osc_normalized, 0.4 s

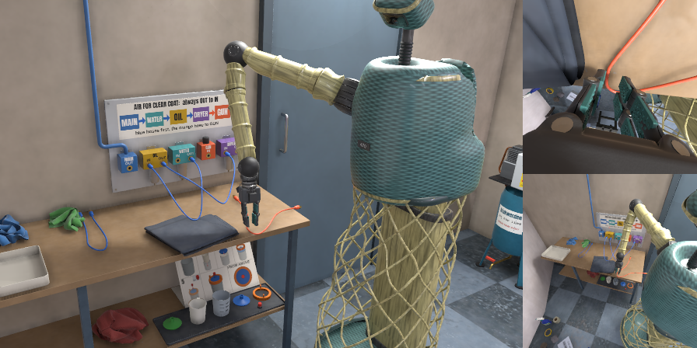R 441 -368 851, 4 17 -98, -98 21 0, 26. Base. Camera 1381 1186 1774, -50 -79 -36, -85 53 3

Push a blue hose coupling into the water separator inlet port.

[-0.108, -0.178, 0.298, 0.000, 0.000, 0.000, 0.54, 0.000, 0.000, 0.000]
